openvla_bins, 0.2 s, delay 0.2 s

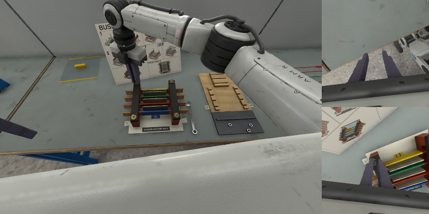R -119 -126 532, 0 53 85, 89 39 -24, 12. L -420 76 339, 0 53 85, 97 22 -13, 41. Base. Camera 469, 0 -53 -85

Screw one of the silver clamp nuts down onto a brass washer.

128 128 128 128 172 199 12 128 128 128 128 128 128 81 128 128 128
